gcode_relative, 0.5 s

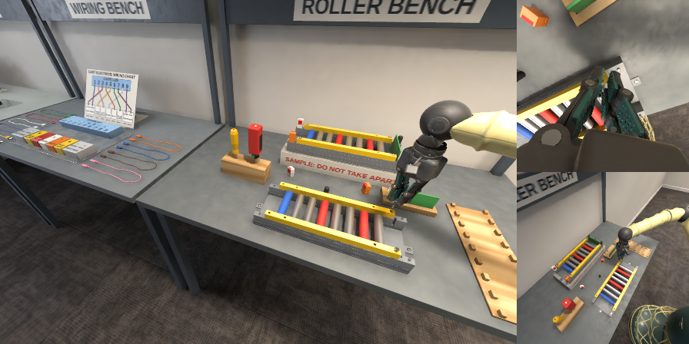R 661 -267 119, -1 0 -100, -79 -62 1, 10. Base. Camera 134 21 542, 77 20 -61, 25 -97 0

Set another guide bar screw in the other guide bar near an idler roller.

G91 G1 X-0.3 Y-0.4 Z-7.5 A0.2 B-0.5 C0.0 S8.0
